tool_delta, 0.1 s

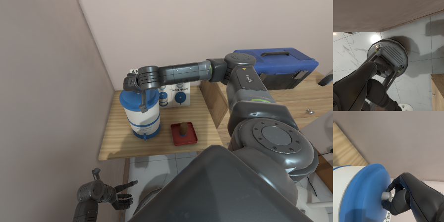R -141 404 476, 10 76 64, -99 0 15, 11, tips 16 29 124, 16 65 125, 7 45 62, -10 43 56, -22 42 51. L -174 751 103, 80 50 32, 34 -83 44, 96, tips 15 12 123, 21 -106 124, 4 -106 125, -13 -107 122, -28 -104 102. Base. Head -39 50. Camera 733, 0 76 65, 100 0 0

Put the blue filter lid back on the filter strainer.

R510500512500500500489t501523492i503477491m500500500r500499500l501500500 L500500500 B500500500
